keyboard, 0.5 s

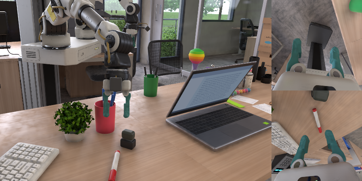R -45 279 628, 0 96 -28, 100 -1 -3, 40. L -17 198 1366, 0 100 0, -21 0 -98, 72. Camera 1171, 1 32 95, 100 -3 0

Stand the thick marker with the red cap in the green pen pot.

R> f45 L> d1 f44
